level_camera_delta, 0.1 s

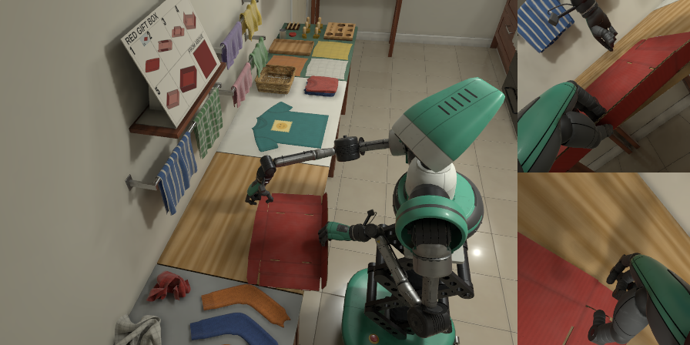R -55 1255 1143, 34 94 -5, -92 34 17, 27, tips 16 18 106, 16 76 108, 6 44 74, -10 40 66, -21 39 60. L 195 1274 964, -39 91 15, 84 42 -34, 0, tips 15 -42 124, 19 -55 125, 5 -53 125, -12 -49 120, -27 -49 109. Base. Camera 1303, -4 68 73, 100 6 0

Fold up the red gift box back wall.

R500500500500500500501t500500500i500500500m500500500l500500500 L502503501502505505500t502474487i501517493m500506497r500502500l500500500 B500500500
